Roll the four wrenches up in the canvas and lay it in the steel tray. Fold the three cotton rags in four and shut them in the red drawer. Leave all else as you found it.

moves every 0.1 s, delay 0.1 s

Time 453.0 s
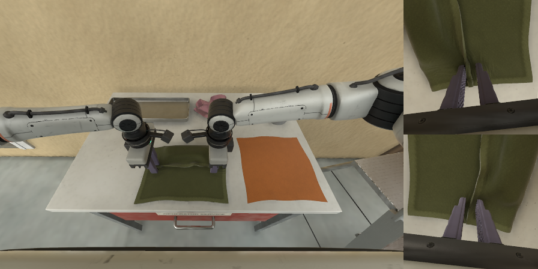C551 R512630313500600500501500600020e583540301 L458630313500600500499500400020e390546286 E500552

R500501495 L499501494
R500501497
hold
hold
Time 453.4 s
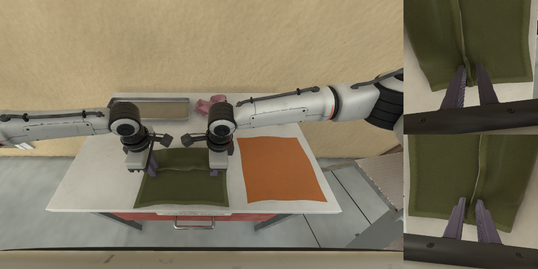C551 R512630311500600501501499600020e583540301 L458630311500600500499500400020e389546285 E500552

R500495497500500500503 L500495497500500500503
R500489494500500500509 L501489494500500500509
R500483491 L501484491
R500480488499500500512 L500480489500500500512
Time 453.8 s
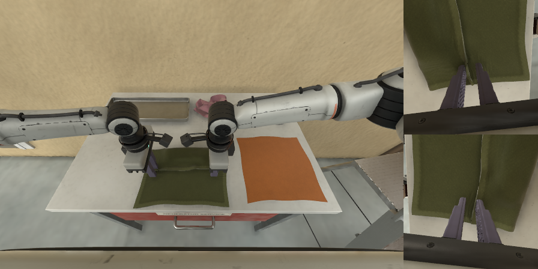C551 R512627309500600501501499600020e584538300 L458627310500600500499500400020e388545285 E500552

R501478485 L498478485
R502478483 L497478483
R503479482 L496480482
R505482482e504485498 L495483482
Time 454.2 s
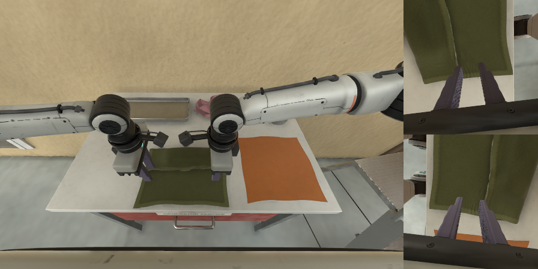C551 R513617302500600500501500600032e586533300 L457617303500600500499500400032e385541282 E500552

R505487485500500500500e504487498 L496486485
R504492488500500500503e505494498 L497491489499500500503
R502496494 L498496494
hold
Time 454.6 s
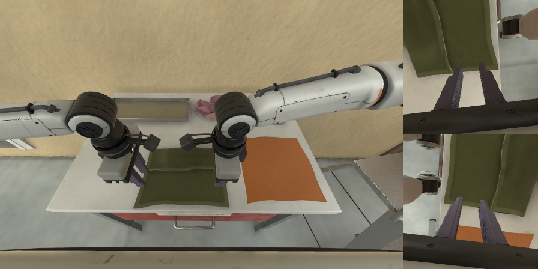C551 R514613297500600501501499600032e588530299 L456612297500600500499500400032e383539280 E500552

hold
hold
hold
hold
R498500506500500500508 L503500505500500500508
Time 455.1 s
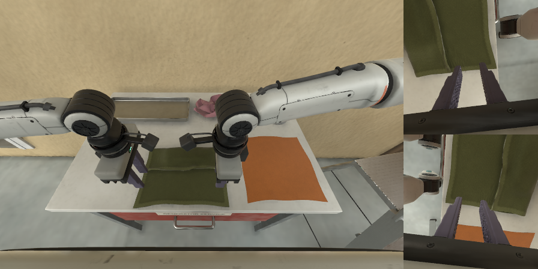C551 R515612296500600500501500600035e588529299 L456612297500600499499499400035e383539280 E500552

R495500512500500500526 L505500512500500500526
R493501518 L507501519
R492502522500500500520 L509502522500500500520
R492503524 L510503524e514499513
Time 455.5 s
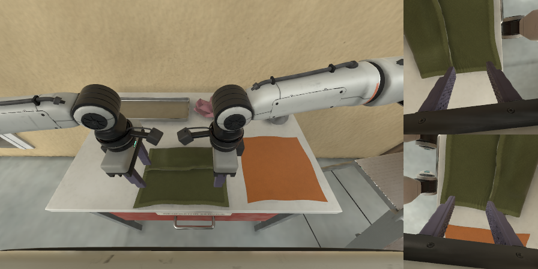C551 R512612302500600500501500600071e585530300 L458612303500600499499499400070e387539284 E500552

R491504524500500500520 L510504524501500500521e513498512
R491506523 L509506523
R492507522501500500513 L508507522501500500512
R492508520 L508508520
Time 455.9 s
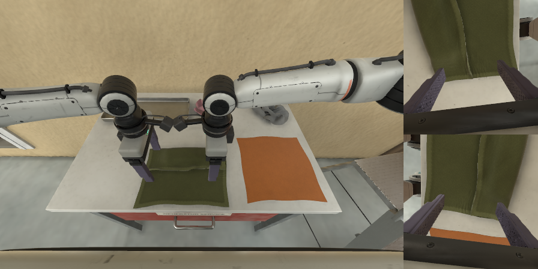C551 R509614311500600499501501600101e582532301 L462614312500600499499499400101e391540288 E500552

R493511518501500500504 L507511518500500500505
R494515515 L506515515
R495518513 L506518512
R496516509500500501500 L504516509
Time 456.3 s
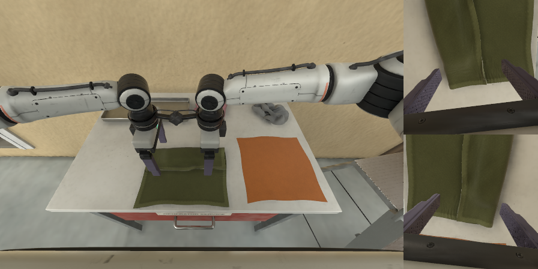C551 R506619319500600500501500600118e577535302 L465619320500600499499499400118e396542291 E500552

R497512506 L503512507
R499507503 L501507503
R500503501501500500503 L500502501501500500503
hold
